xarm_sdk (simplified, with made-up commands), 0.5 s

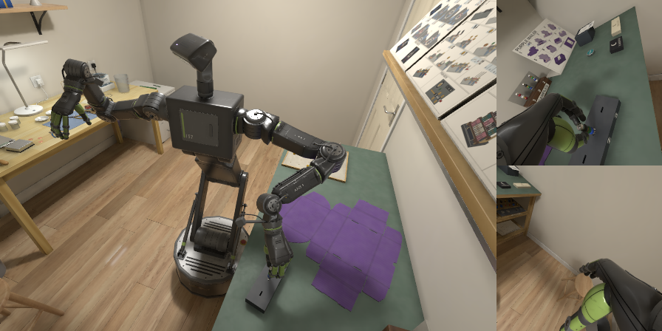R 255 -440 342, 0 0 -100, 100 0 0, 96, tips 15 -12 123, 21 106 124, 4 106 125, -13 107 122, -28 104 102. L 453 395 89, 0 0 -100, -81 -58 0, 18, tips 15 -30 125, 24 -63 125, 6 -63 126, -10 -41 62, -22 -39 58. Base. Camera 904 384 835, -78 -16 -60, -25 97 6
right.set_servo_cartesian([255.0, -439.7, 342.4, -180.0, 0.0, 90.0])
right.set_gripper_position(850)
right.move_thumb(14.9, -12.0, 123.1)
right.move_index(21.1, 105.7, 124.2)
right.move_middle(3.9, 106.3, 125.3)
right.move_ring(-12.5, 106.7, 121.6)
right.move_little(-28.2, 104.4, 102.2)
left.set_servo_cartesian([453.3, 394.8, 89.0, -179.9, 0.0, -54.5])
left.set_gripper_position(162)
left.move_thumb(14.8, -30.1, 124.7)
left.move_index(23.7, -63.4, 125.5)
left.move_middle(6.3, -63.5, 125.6)
left.move_ring(-9.8, -41.1, 61.9)
left.move_little(-21.6, -39.4, 57.7)
base.move(0.0, 0.0, 0.0)

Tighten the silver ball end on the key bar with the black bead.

right.set_servo_cartesian([256.2, -440.5, 341.8, -179.9, -0.1, 90.0])
left.set_servo_cartesian([454.1, 394.8, 96.9, -179.5, -0.3, 1.1])
left.set_gripper_position(165)
left.move_thumb(14.8, -29.7, 124.8)
left.move_index(23.7, -63.0, 125.6)
left.move_middle(6.3, -63.7, 125.7)
left.move_ring(-9.8, -41.1, 65.1)
left.move_little(-21.3, -39.1, 58.8)
base.move(-0.2, 0.1, 0.0)
